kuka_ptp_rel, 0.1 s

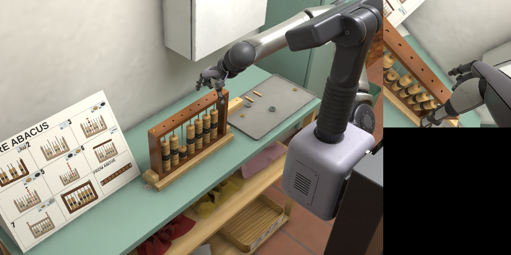R joints 147 33 56 120 -87 -61 80, 451 -26 266, 0 0 -100, 100 3 0, 61, tips 12 -11 103, 13 88 104, 5 37 63, -8 34 55. Torso joints 721. Base. Camera -277 762 1086, 54 -52 -66, -70 -71 0

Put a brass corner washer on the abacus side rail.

PTP_REL {A1 -0.20, A2 0.86, A3 -0.21, A4 0.02, A5 -0.24, A6 0.57, A7 -1.50}
GRIP(53.7)
SET_thumb({thumb_x -0.1, thumb_y 7.7, thumb_z 1.4})
SET_index({index_x -0.9, index_y -9.2, index_z -0.9})
